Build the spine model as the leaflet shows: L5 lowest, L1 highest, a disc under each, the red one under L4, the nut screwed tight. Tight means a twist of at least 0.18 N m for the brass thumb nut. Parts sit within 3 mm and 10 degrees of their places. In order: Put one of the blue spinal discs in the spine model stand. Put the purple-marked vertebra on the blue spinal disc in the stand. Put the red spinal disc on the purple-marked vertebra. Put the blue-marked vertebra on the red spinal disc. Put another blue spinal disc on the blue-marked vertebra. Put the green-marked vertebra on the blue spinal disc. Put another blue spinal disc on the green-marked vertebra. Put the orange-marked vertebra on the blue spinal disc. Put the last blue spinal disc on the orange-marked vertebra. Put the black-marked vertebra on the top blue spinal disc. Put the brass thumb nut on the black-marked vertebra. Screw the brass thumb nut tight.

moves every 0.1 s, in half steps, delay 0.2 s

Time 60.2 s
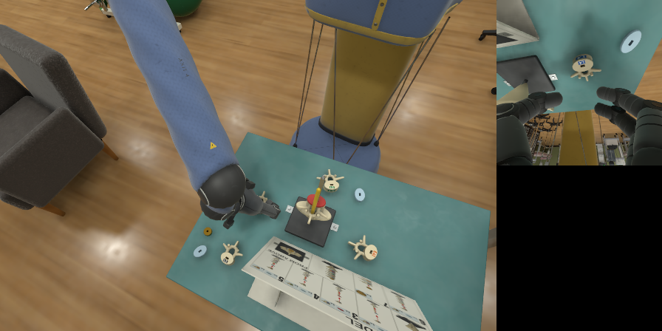C560 R487687329526588541419496559054t500461662i515537664m485537664e441545384

R497536503501480502500
R505532507
R502516504499498503500
hold
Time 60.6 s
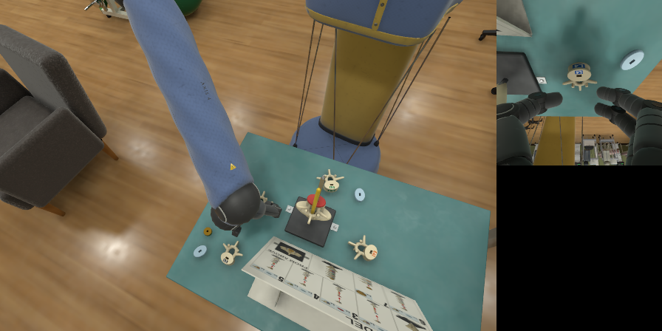C560 R485696330518587546410496543054t500461662i515537664m485537664e449550377

hold
hold
R505506502
R507518501
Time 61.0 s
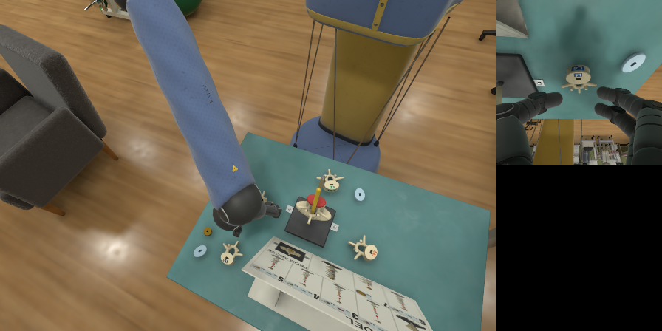C560 R485697330517588545410495543054t500461662i515537664m485537664e449552377

R508530503
R506536504e507544495
R503536503e501556497
R503536501e504550498
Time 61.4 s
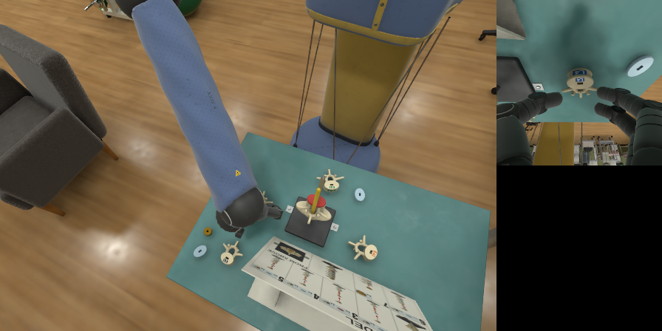C560 R486702330517587546410495542054t500461662i515537664m485537664e450555376

R501528502501498502500e513536495
R503516501
hold
hold
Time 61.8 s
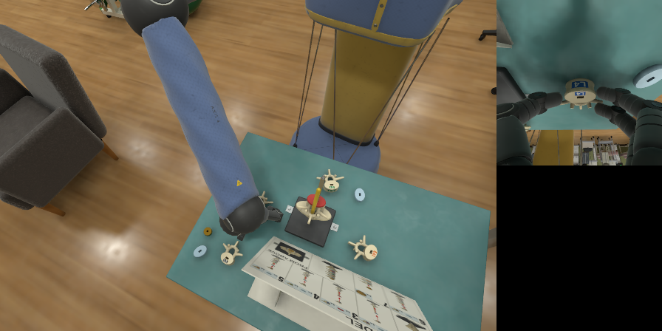C560 R486709330516587546409495542054t500461662i515537664m485537664e451564376

R500498500
hold
Rt500503497i500496496m500496496
R503500501t500512496i500488496m500488496
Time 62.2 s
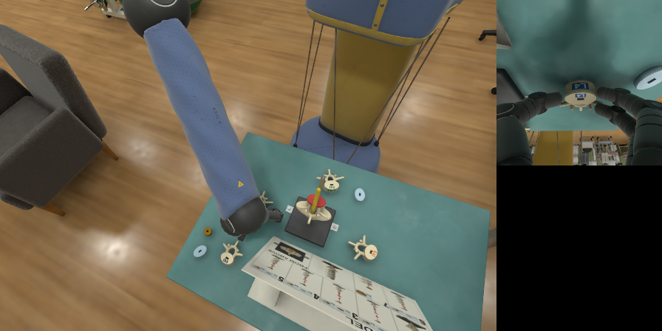C560 R486710330516587546409495542054t500461662i515537664m485537664e451564376

R503502501i500488497
R503504501t500497502i500502500m500490499
R503506501
Rm500495500
